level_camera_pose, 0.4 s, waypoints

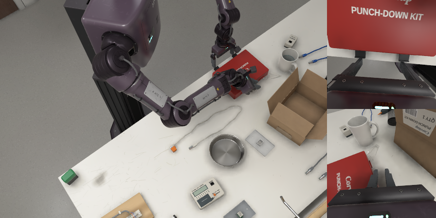R 315 1361 824, 69 69 22, 29 1 -96, 20. L 176 1393 1005, 5 100 -3, -80 2 -60, 110. Base. Camera 2151, -8 88 46, 100 9 0
R579840456569569522529501404020 L544848501505600497420502440110 B500500500

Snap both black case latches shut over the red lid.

R579841456569569522529501404020
